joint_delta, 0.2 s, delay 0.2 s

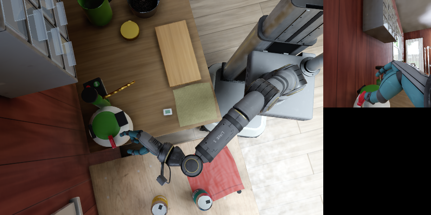R joints 59 41 28 53 -98 73 136, 375 -560 1140, 19 -83 -53, -79 -45 42, 31, tips 13 9 104, 13 70 105, 5 37 63. Torso joints 457. Camera 364 -442 2000, -13 -3 -99, -13 99 -1

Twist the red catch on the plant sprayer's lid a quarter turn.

R488564484431487477497500t500500500i500501500m500500500
